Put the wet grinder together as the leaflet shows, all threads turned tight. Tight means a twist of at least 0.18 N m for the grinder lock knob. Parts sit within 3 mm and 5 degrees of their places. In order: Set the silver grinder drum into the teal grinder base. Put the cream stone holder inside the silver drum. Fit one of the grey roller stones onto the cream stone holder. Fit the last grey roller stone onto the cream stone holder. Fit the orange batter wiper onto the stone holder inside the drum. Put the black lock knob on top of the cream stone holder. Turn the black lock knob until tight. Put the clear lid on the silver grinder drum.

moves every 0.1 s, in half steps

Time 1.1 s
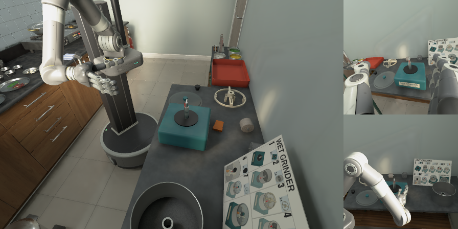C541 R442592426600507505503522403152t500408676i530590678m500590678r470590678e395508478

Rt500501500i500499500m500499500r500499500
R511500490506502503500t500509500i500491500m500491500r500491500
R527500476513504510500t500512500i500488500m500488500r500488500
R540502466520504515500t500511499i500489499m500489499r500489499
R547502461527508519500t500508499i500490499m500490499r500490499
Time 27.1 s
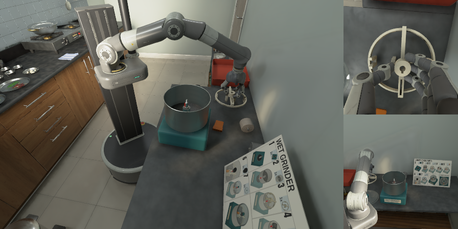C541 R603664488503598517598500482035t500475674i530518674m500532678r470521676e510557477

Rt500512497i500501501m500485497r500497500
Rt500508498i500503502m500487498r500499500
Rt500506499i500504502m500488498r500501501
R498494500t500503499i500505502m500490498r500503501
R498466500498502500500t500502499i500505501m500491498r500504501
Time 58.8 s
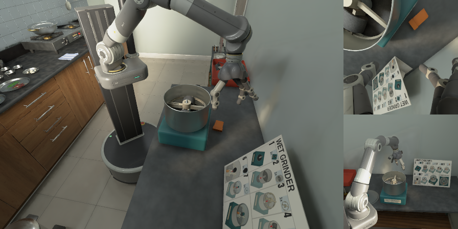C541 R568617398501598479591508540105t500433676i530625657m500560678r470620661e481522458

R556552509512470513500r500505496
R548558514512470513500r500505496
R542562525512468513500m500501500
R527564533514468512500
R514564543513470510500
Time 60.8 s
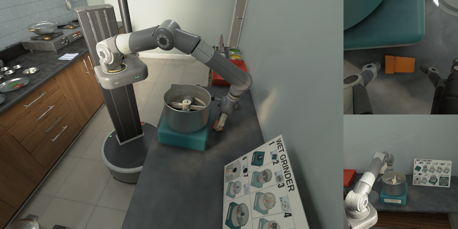C541 R572673427480598508537500593104t500435676i530625656m500562678r470623658e502559449

R500532498
R500516500
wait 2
Rt500504500m500496500
Rt500505500m500495500
Rm500495500
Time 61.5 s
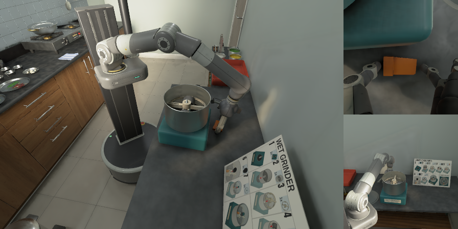C541 R572676427481598508537500593100t500437676i530625656m500560678r470623658e502562448

Rt500503500m500495500
Rt500502500m500495500
Rt500502500m500495500
Rt500503500m500495500
Rt500503500m500495500
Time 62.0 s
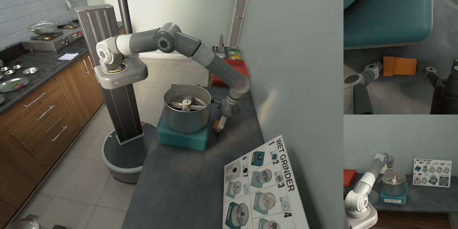C541 R572676427481598508537500593090t500441676i530625656m500554678r470623658e502562448

Rt500504500m500495500
Rm500495501
Rt500503500m500495501
Rt500503500m500495500
Rt500504500m500495500
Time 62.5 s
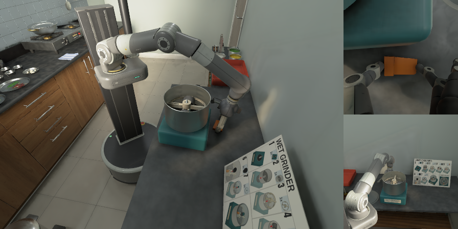C541 R572676427481598508537500593081t500444676i530625656m500549678r470623658e502562448

Rt500504500m500495500
Rt500499500m500495500
Rt500499500
Rm500495500
Rm500495500
Rm500495500
Rt500502500i500499501m500497500r500501499
Rt500505500i500496504m500492499r500499501
Rt500509499i500493506m500488498r500494505
Ri500493506m500487498r500491507
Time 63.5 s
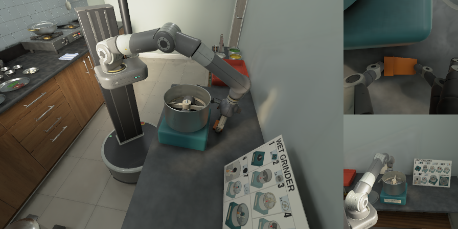C541 R572676427481598508537499593076t500446676i530621661m500545678r470620661e502562448

Ri500492506m500486498r500491507
Ri500492506r500492506
Ri500492506r500492505
Rt500508500i500492505r500492505
R498498500i500492505r500493505
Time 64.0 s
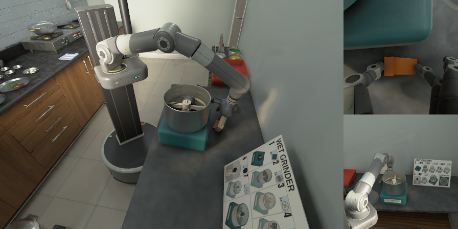C541 R572676427481598508537499593076t500446676i530609669m500545678r470607670e502562448

R501472510498498500500i500492505r500492505
R505444526500494500500i500492504r500495503
R514444559500490500500i500494503r500501499
R519462586500488500500i500496502r500501499
R524478602502488500500i500495502r500499500
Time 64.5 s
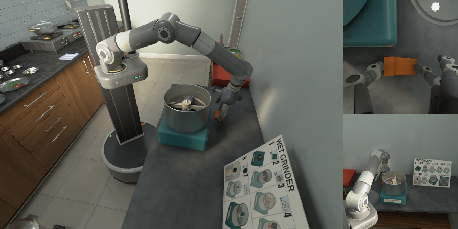C541 R575665442481598507530499595076t500446676i530599674m500545678r470603673e502554455

R524488604502486498500
R524502602502486500500r500496502
R522516594502488500500
R514534563502492500500i500499500r500496502
R504544528502496500500
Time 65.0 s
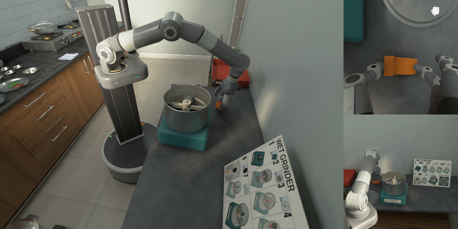C541 R581669465480598506520498598076t500446676i530595676m500545678r470598675e507555466

R501530506
R500510500
hold
hold
R500508500
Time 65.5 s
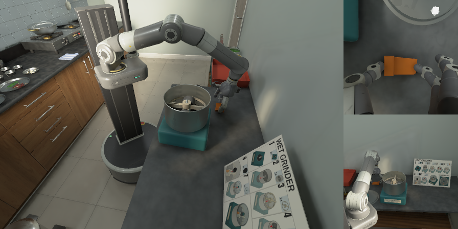C541 R581672465480598506520497598076t500446676i530594676m500545678r470597676e507557466

R500516500
R500518500498500500500
R500514500
R500508500
hold
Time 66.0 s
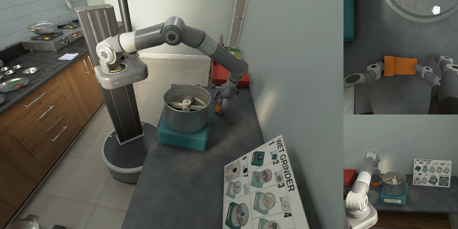C541 R581676465480598506520498598076t500446676i530594676m500545678r470597676e508560466

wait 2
Rt500506500m500489499r500499500
Rt500502500m500496500
Rt500499500m500501500r500501500
Rt500497500m500502500r500501500
Rt500496500m500503500
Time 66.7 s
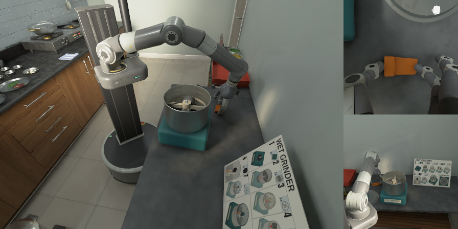C541 R581676465480598506520498598078t500445676i530594676m500546678r470597676e508560466

Rt500495500m500505500
Rt500487500i500514493m500515500r500513492
Rt500485500i500520489m500514500r500520487
Rt500486499i500517490r500520487
Rt500493499i500515490r500515489
